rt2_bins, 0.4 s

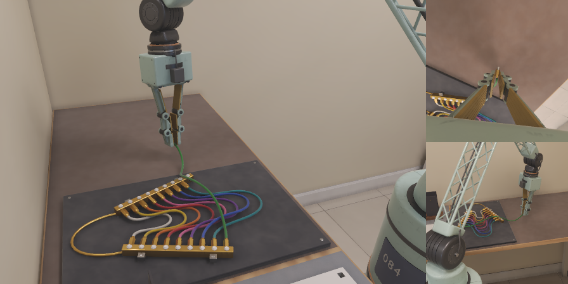R 551 -491 68, -1 13 -99, -94 -34 -4, 11. Base. Camera 751 384 547, -31 -82 -48, -94 34 2

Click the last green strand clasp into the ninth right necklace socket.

0 71 166 156 127 122 160 255 128 128 128
